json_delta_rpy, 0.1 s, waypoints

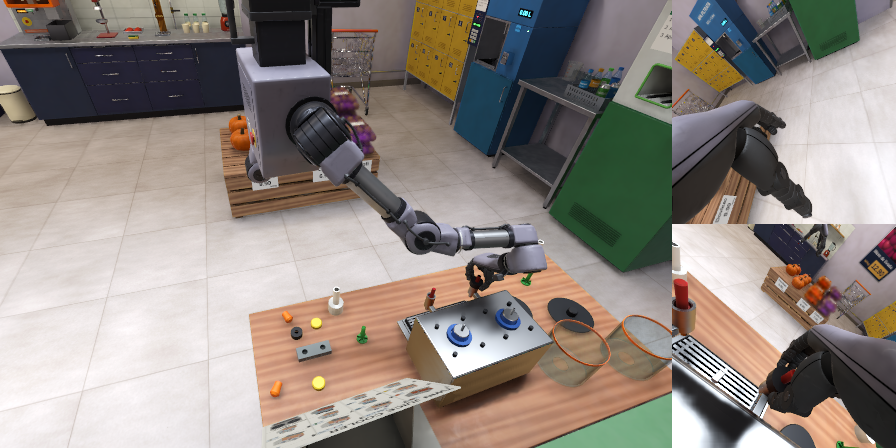R 528 -354 202, 0 0 -100, -8 100 0, 35, tips 15 21 125, 23 71 126, 5 72 126, -11 40 66, -27 38 59. L 340 340 292, 0 0 -100, -87 -50 0, 96, tips 15 12 123, 26 -105 124, 5 -106 125, -16 -106 122, -40 -102 103. Base. Camera -174 -871 1038, 28 72 -64, 94 -34 3

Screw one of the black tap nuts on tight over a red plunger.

{"right": {"rotation": {"roll": 0.0, "pitch": 0.0, "yaw": -7.5}, "grip": 0.21, "thumb": {"thumb_x": -0.1, "thumb_y": 1.8, "thumb_z": -0.1}, "index": {"index_x": -0.6, "index_y": -1.4, "index_z": -0.1}, "middle": {"middle_x": 0.0, "middle_y": -2.3, "middle_z": -0.4}, "ring": {"ring_x": -0.1, "ring_y": 0.0, "ring_z": 0.1}, "little": {"little_x": -0.3, "little_y": -0.1, "little_z": 0.1}}, "left": {"position": {"x": -0.4, "y": -0.3, "z": 0.5}, "rotation": {"roll": 0.1, "pitch": 0.1, "yaw": -0.4}}, "base": {"forward": -0.7, "left": -0.6, "turn_left": 0.0}}
